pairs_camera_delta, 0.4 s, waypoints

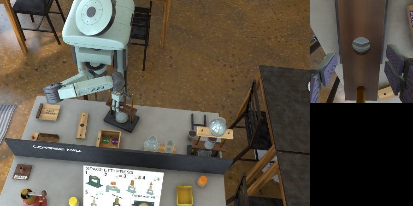R -230 8 1879, -9 57 81, -40 73 -56, 70. Base. Camera 1730, 8 -58 -81

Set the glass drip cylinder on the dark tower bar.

position x=-14 y=+21 z=-36 | base forward=+0 left=+0 turn_left=+0.0
